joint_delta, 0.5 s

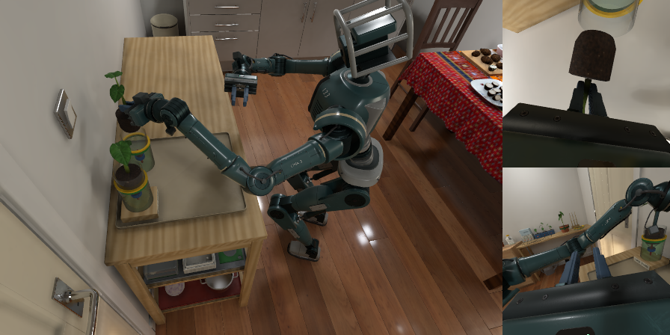R joints 76 1 -61 84 -56 39 -46, 386 244 266, -27 96 -1, 96 27 1, 26. L joints 77 52 -40 71 -110 55 -5, 694 405 269, 92 -20 -34, 22 98 3, 11. Torso joints 251. Base. Camera 166 988 870, 13 -63 -77, -95 -29 8

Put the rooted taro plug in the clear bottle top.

L445527507528513461497498 B500500500
